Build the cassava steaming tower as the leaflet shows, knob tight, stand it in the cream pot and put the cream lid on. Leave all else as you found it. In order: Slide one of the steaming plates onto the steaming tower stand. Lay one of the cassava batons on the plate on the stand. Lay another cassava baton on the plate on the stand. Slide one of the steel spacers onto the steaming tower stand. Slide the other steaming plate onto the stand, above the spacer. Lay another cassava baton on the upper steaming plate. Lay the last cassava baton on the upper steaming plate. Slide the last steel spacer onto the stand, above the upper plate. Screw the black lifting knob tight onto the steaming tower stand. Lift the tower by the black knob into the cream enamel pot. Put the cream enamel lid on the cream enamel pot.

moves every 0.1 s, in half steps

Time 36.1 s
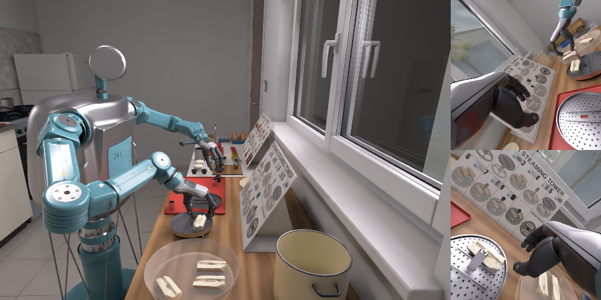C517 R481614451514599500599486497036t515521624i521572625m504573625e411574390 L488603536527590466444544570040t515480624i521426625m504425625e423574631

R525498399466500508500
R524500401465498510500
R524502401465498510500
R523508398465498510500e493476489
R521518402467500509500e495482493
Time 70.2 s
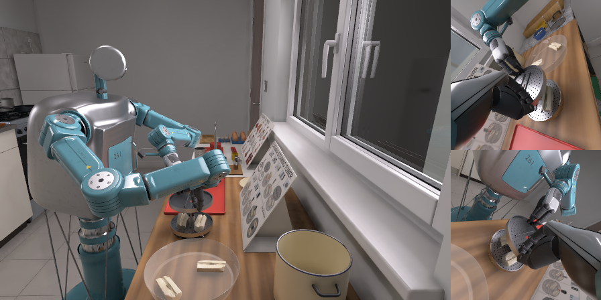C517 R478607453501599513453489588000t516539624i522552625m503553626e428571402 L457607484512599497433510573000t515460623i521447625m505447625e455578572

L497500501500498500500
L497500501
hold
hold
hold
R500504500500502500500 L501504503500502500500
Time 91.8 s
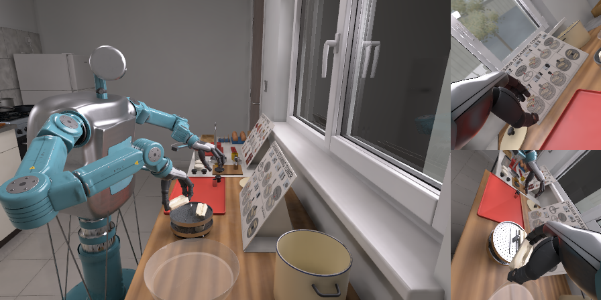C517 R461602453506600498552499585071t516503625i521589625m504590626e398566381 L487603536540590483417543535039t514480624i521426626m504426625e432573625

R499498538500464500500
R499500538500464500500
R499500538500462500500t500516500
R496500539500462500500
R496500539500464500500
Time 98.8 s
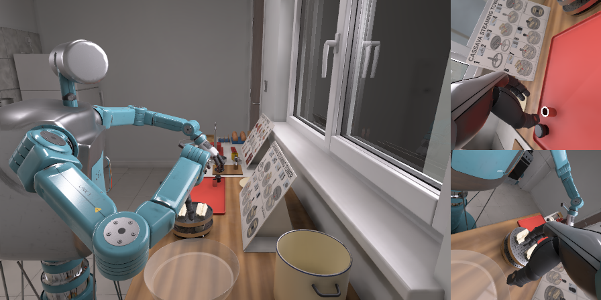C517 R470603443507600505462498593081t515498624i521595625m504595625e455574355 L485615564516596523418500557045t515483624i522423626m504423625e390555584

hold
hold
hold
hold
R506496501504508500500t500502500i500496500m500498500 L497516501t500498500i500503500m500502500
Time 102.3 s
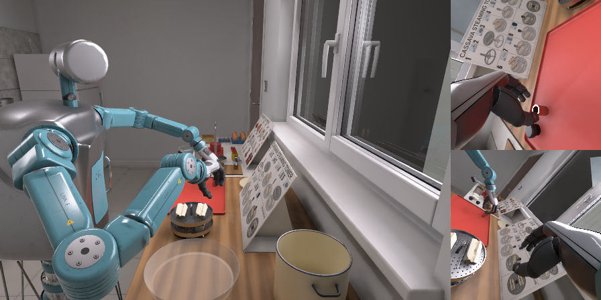C517 R491588447521590538544456578039t515519624i521574625m504575625e445576345 L484623564516596523417500556038t515479625i521427625m504427626e391558583

L508536507
L508534507
L505530507
L504524505
L502512504
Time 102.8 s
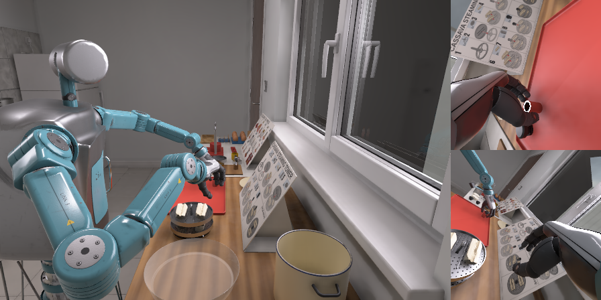C517 R491588447521590538544456578039t515519624i521574625m504575625e445576345 L486631566516596523418500557038t515479625i521427625m504427626e393562582

hold
hold
Lt500496500i500502501m500504500
Lt500494500i500504501m500506500
Lt500494500i500505500m500506500
Lt500495500i500507500m500506500
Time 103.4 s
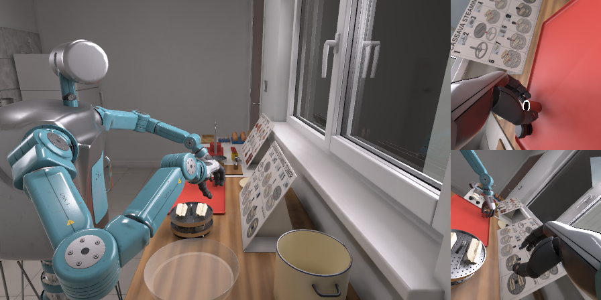C517 R491588447521590538544456578039t515519624i521574625m504575625e445576345 L486632566516596523417500556028t515475625i521430626m504432626e393562582

Lt500495500i500507500m500506500
Lt500495500i500506500m500506500
Lt500495499i500507499m500506499
Lt500497499i500504499m500502499
Lt500489497i499507498m500503498
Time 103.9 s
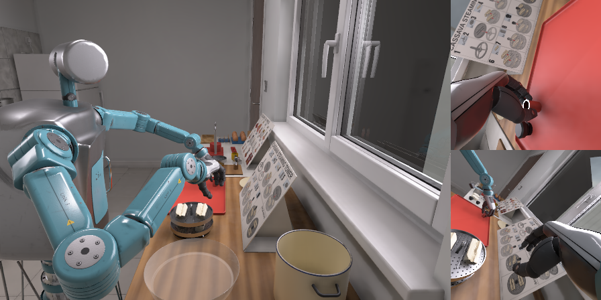C517 R491588447521590538544456578039t515519624i521574625m504575625e445576345 L486632566516596523417500556019t515472625i521437626m504438626e393562582

Lt501482494i499511496m500505497
hold
Lt501487496i500508497m501504498
L500496500
L501478498
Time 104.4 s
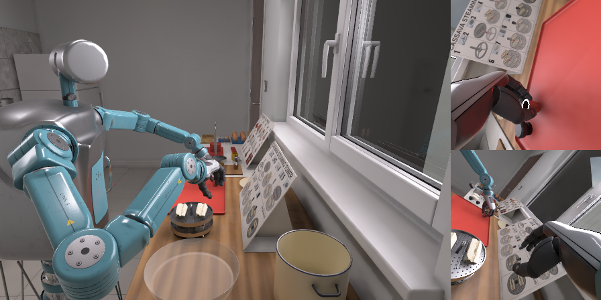C517 R491588447521590538544456578039t515519624i521574625m504575625e445576345 L486632566516596523417500556017t515470624i522438625m504438625e393562582

L500454496
L498432487
L494420474500504500500e488468509
L490422448500508500500e493466508
L488436424500510500500
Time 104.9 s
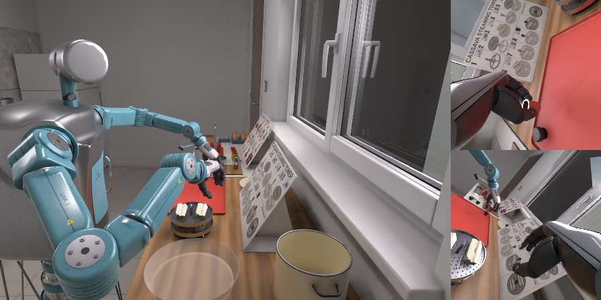C517 R491588447521590538544456578039t515519624i521574625m504575625e445576345 L485615560517596522419501559017t515470624i522438625m504438625e391555584

L484462406500512500500
L482480398499516502500t502486496i499509497m500505498
L480490394499516502500t502487497i499508498
L482492393498516499500
L481494392498516499500m500505499e537500484
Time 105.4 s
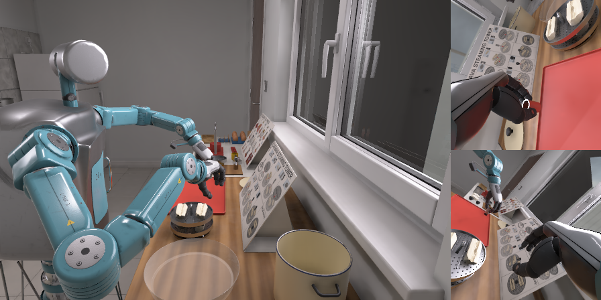C517 R491588447521590538544456578039t515519624i521574625m504575625e445577345 L480609533519596520427501569017t515470624i521438626m504438625e396555582

L481492392500516500500
L481490392499516502500i499509497
L481492392499516502500
L482492393500516500500
L482492393500516500500
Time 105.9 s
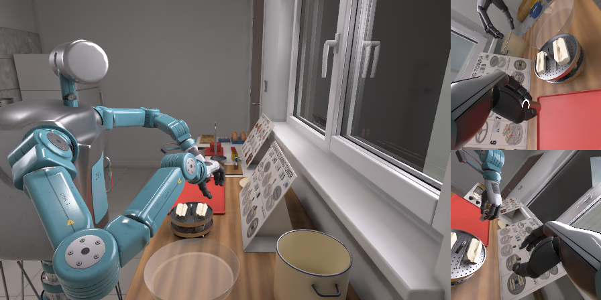C517 R491588447521590538544456578039t515519624i521574625m504575625e445576345 L476607508522596517437500578017t515470624i521438625m504438626e409556575

L481492392498516499500t502487496
L480492394498516499500e560502447
L481492395500516500500e560498442
L484492403500514500500e555502439
L487494426499510502500e541502452
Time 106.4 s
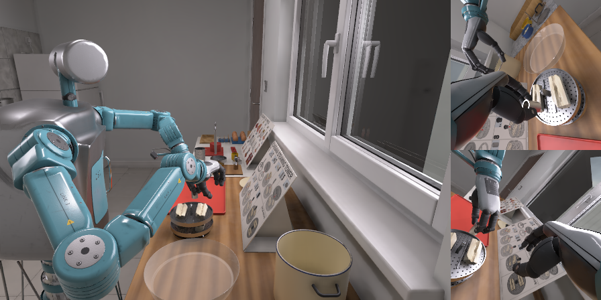C517 R491588446521590538544456578039t515519624i521574625m504575625e445576345 L471604477524596514450500586017t516470624i521438625m504438626e425557560

L491496451498508499500
L496498475
L498500487500502500500
hold
hold
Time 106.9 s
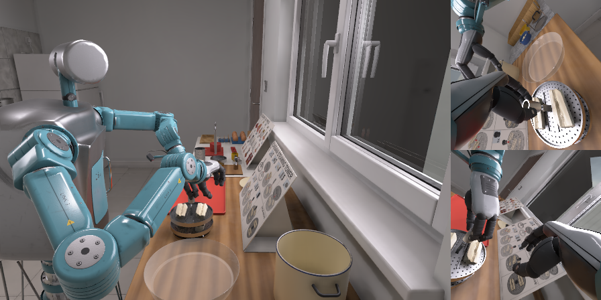C517 R491588447521590538544456578039t515519624i521574625m504575625e445576345 L469604470524596513453500588017t516470624i521438625m504438626e428557555

L500498500
hold
hold
hold
L500506500499500502500
L500512500498500503500
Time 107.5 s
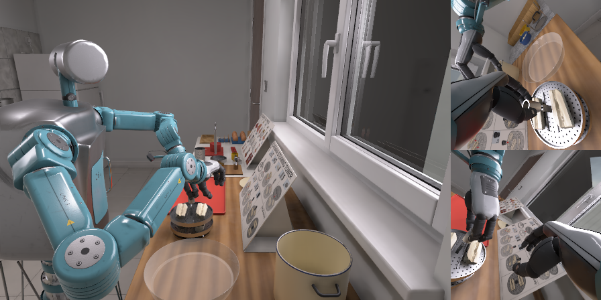C517 R491588447521590538544456578039t515519624i521574625m504575625e445576345 L469604470524596512453501588017t516470624i521438625m504438626e428558555

L499516502
L499518502499500502500t500487496
L500520500
L500518500
L500516500501500498500
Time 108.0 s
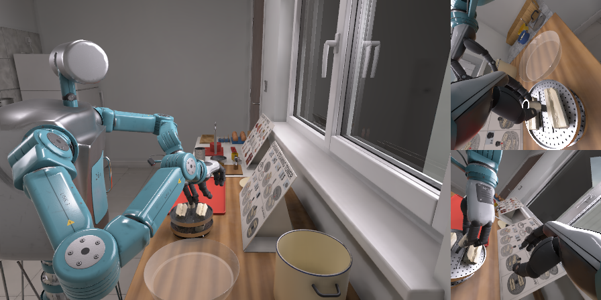C517 R491588447521590538544456578039t515519624i521574625m504575625e445576345 L469609470523597511453501588017t515470624i521438625m504438626e428561555

L500514500502500497500
L498514499502500497500
L498512499
L498510499
L500508500
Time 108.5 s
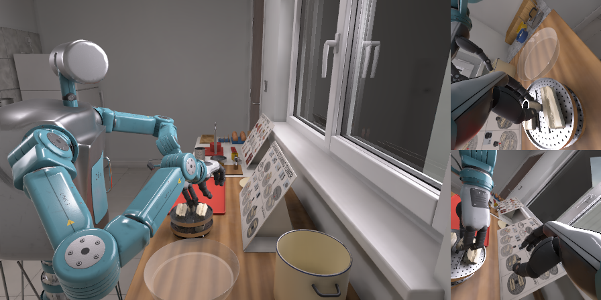C517 R491588447521590538544456578039t515519624i521574625m504575625e445576345 L469613470524596512453501588017t515470624i521438625m504438626e427563555

hold
hold
L500500500
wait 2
L500504500
L500508500
L498508499
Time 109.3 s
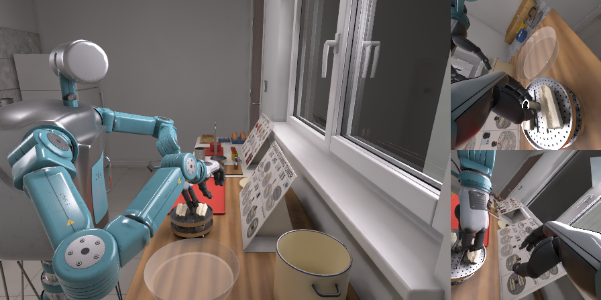C517 R491588447521590538544456578039t515519624i521574625m504575625e445576345 L469614470524596512453501588017t515470624i521438625m504438626e427564555

hold
L500502500
hold
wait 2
L500502500
L500506500
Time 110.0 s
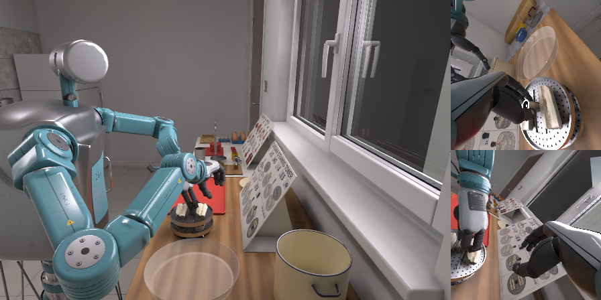C517 R491588447521590538544456578039t515519624i521574625m504575625e445576345 L469615470524596512453501588017t515470624i521438625m504438626e427564555

L500508500
L500508500
L500510500t502486496m500505498
Lt502484495i500509497
Lt503482494i500510497m500505497
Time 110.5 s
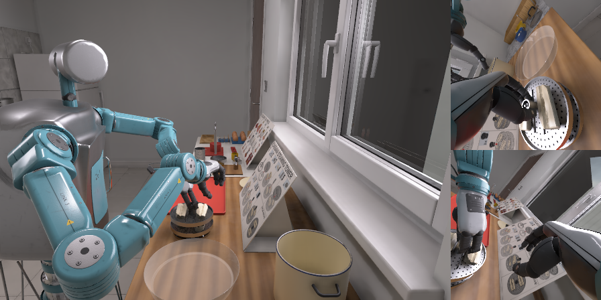C517 R491588447521590538544456578039t515519624i521574625m504575625e445576345 L469616470525596512453501588017t515470624i521439625m504439625e427565555

Lt503481494
Li499510497
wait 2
L500502500
L500496500
L500492500
L502488501t502484495i499509497m501504499
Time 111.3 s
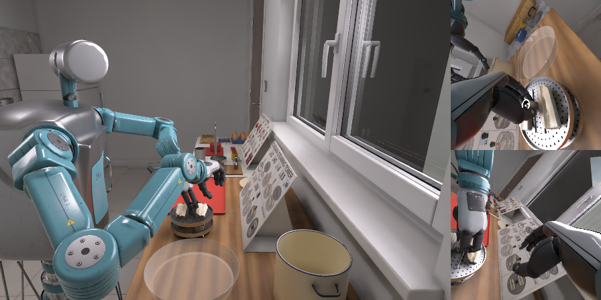C517 R491588447521590538544456578039t515519624i521574625m504575625e445577345 L469615470524596512453501588016t516470624i521438625m503439625e427565555

L503486502499500506500t501487496i499508497
L506488501498500512500m501504499
L504496500t501488497i500508498
L501502498500500504500
L498504499499500502500
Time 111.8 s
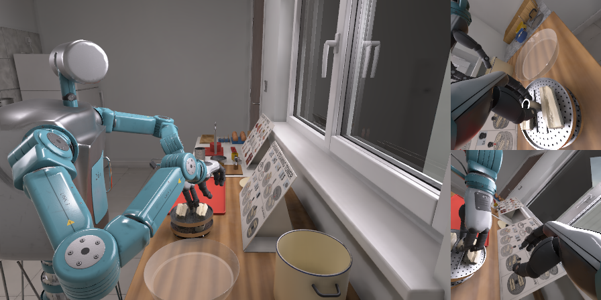C517 R491588447521590538544456578039t515519624i521574625m504575625e445576345 L469613470519598511453499588017t515470624i522438626m504438625e428563555

L500502500
hold
hold
L498504499
L498506499
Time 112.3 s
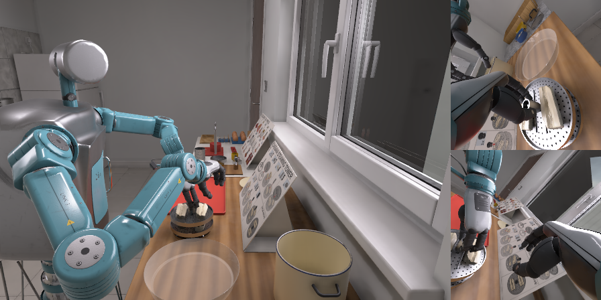C517 R491588447521590538544456578039t515519624i521574625m504575625e445576345 L469614470518598511453499588017t515470624i522438626m504438625e427563555

L498506499
hold
L498502499
hold
hold
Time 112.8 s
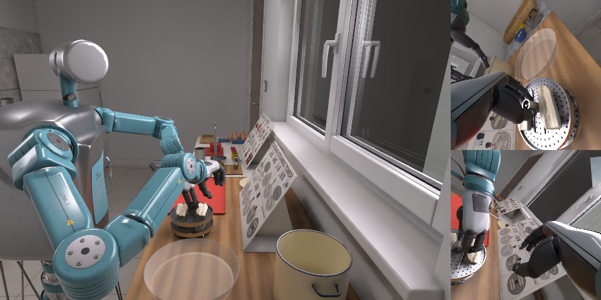C517 R491588447521590538544456578039t515519624i521574625m504575625e445576345 L469615470518598511453499588017t515470624i522438626m504438625e427564555

L500500500t503487496
hold
hold
L503490502494500506500e500486504
L508480502489500512500
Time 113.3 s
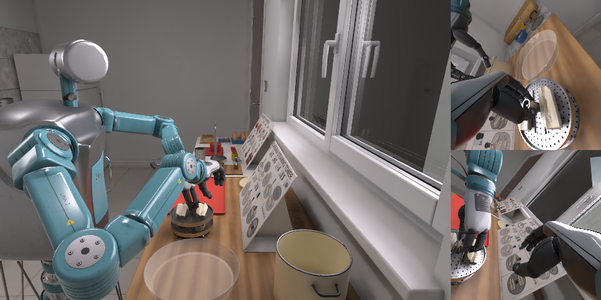C517 R491588447521590538544456578039t515519624i521574625m504575625e445576345 L469614470516598508453500588017t516470624i522438626m504438625e427563555

hold
L502498501
L500504500
L500506500
hold
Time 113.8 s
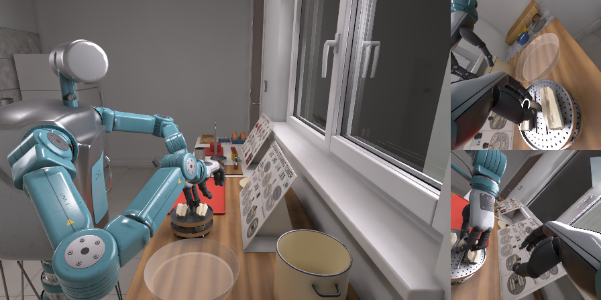C517 R491588447521590538544456578039t515519624i521574625m504575625e445576345 L470613470513599506453501588017t516470624i522438626m504438625e427562556

hold
hold
L498504499
L498508499
L497508501
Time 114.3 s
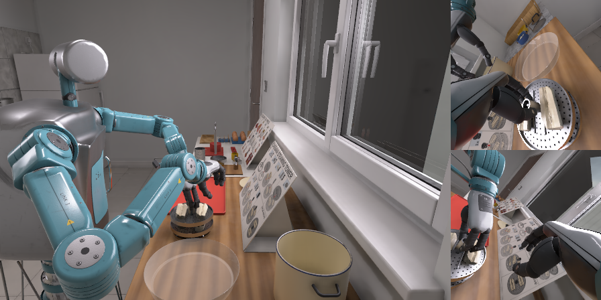C517 R491588447521590538544456578039t515519624i521574625m504575625e445576345 L470614470513599506453501588017t516470624i522438626m504438625e427563556

L500506500
hold
hold
hold
L500502500
L500506500
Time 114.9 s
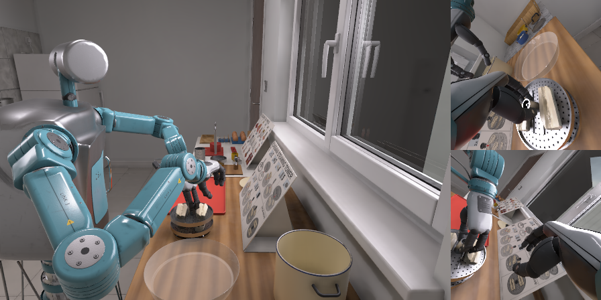C517 R491588447521590538544456578039t515519624i521574625m504575625e445576345 L470615470513599506453501588017t516470624i522438626m504438625e427563556

L500508500
L500510500t501487496i499509497
L500510500t501485495i499510496
L502510501t501482494i499511496m500505498
hold
L502508501t502481494
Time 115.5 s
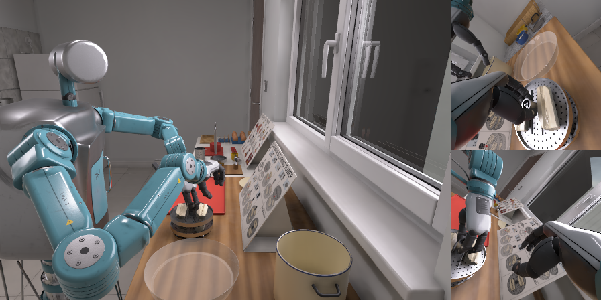C517 R491588447521590538544456578039t515519624i521574625m504575625e445576345 L469616470513599506453501588016t516470624i522439625m504440624e426564556

Lm500504499
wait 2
L502502501
L502498501
L502494501
L502488501499500502500
L503486502500500509500t501487497i499508498m501503499
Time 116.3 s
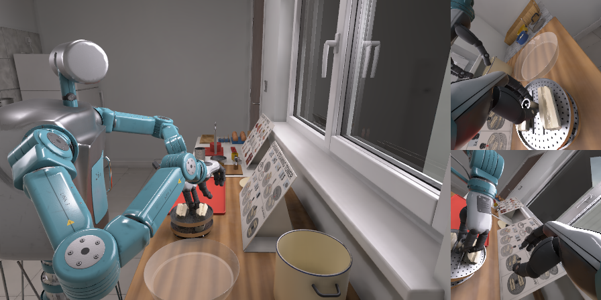C517 R491588447521590538544456578039t515519624i521574625m504575625e445576345 L469615470513599506453501588016t516470624i522438625m504439625e427563556

L506488501498500515500
L504496500498500512500
L502502501m500504498
hold
L500502500
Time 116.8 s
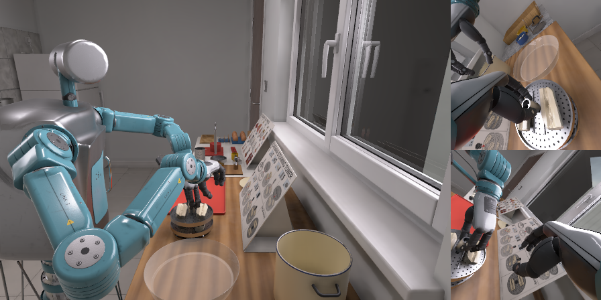C517 R491588447521590538544456578039t515519624i521574625m504575625e445576345 L470614470505600505453498588016t516470624i521438626m504438625e427562555

hold
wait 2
L500502500
L498504499
L498504499
L498504499
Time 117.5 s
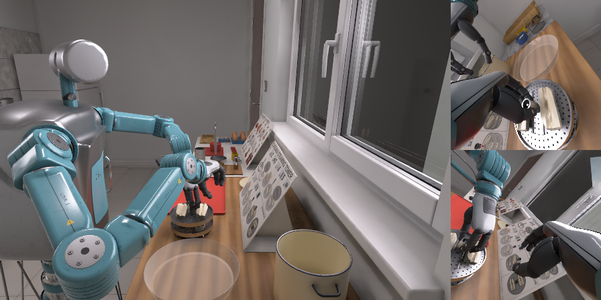C517 R491588447521590538544456578039t515519624i521574625m504575625e445576345 L470615470505600505453498588016t516470624i521438626m504438625e427562555

hold
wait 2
L499500502
L497500501
hold
hold
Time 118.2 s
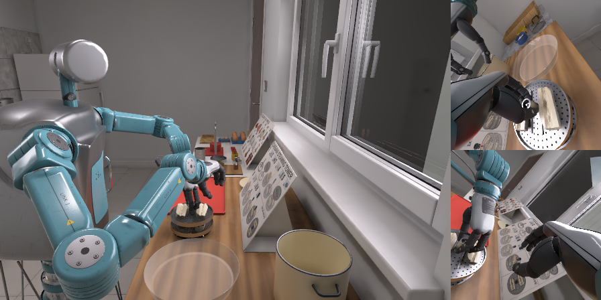C517 R491588447521590538544456578039t515519624i521574625m504575625e445576345 L469615470505600505453498588016t516470624i521438626m504438625e427563555

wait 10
L502502501
L502504501
L500506500
L500508500
L500508500
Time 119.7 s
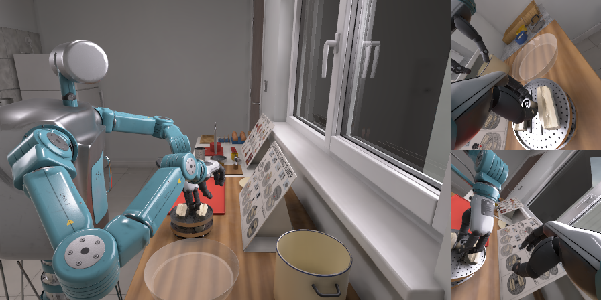C517 R491588447521590538544456578039t515519624i521574625m504575625e445576345 L469616470505600505453498588016t516470624i521438626m504438625e427563555

hold
L500502500
hold
hold
R513492489 L500500500500502500500t500494498i500504498m500502499
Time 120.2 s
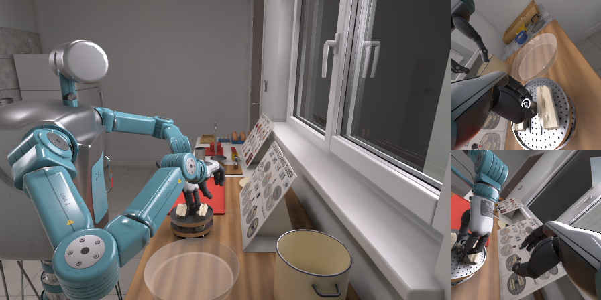C517 R491588447521590538544456578039t515519624i521574625m504575625e445576345 L469617470505600505453498588016t516470624i521438626m504438625e427564555

R528484479 Lt501500500i500500501m500500501
R544474467 Lt500501500i500499500m500499500
R556468458 L500498500t500501500i500498500m500498500
R563464453 L498480499502498501500t500502500i500498499m500497499
R565462450 L498456499t500503500i500497500m500497500
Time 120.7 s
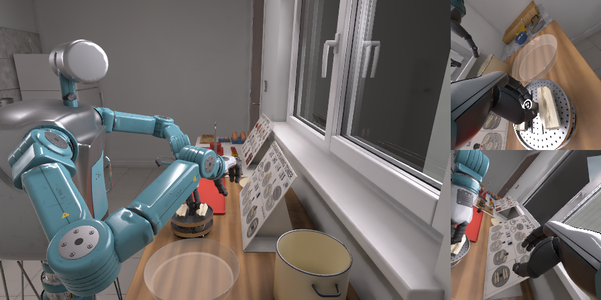C517 R505580436521590538544456578039t515519624i521574625m504575625e446571343 L469614470505600505453498588022t516472624i522435625m504435625e427563555

R563462453 L499436502500498500500t500508500i500492500m500492500
R556466458 L500428512500496500500t500512500i500488500m500488500e499456513
R543476469 L508436543500488500500t500509500e484458532
R528484479 L513450574498480499500e465468549
R515492490 L518472598498474499500i499498500
